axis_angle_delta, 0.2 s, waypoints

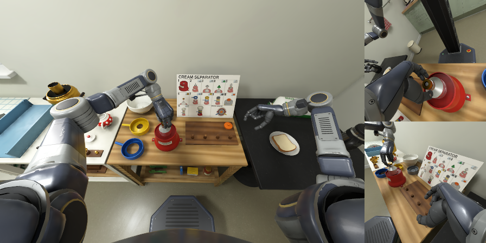R 471 -343 233, -30 49 -82, 85 52 0, 32, tips 15 14 124, 15 79 125, 6 44 74, -10 40 66, -21 39 60. L 507 97 189, 0 0 -100, 78 62 0, 37, tips 15 -21 125, 23 -73 126, 6 -73 125, -10 -40 66, -21 -39 60. Base. Head 0 52. Camera 110 -3 712, 61 0 -79, 0 -100 0

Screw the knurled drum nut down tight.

right position: 0.0 0.1 0.1; rotation: -0.93 -0.37 0.07 0.1; gripper: 3.2; thumb: 0.0 0.0 0.0; middle: 0.0 0.0 0.0; ring: 0.0 0.0 0.0; little: 0.0 0.0 0.0
left position: -0.1 0.1 0.0; rotation: 0.00 0.00 1.00 26.0; gripper: 3.7; thumb: 0.0 0.0 0.0; index: 0.0 0.0 0.0; middle: 0.0 -0.1 0.1; little: 0.0 0.0 0.0
base: 0.0 0.0 0.0
head: 0.2 0.0
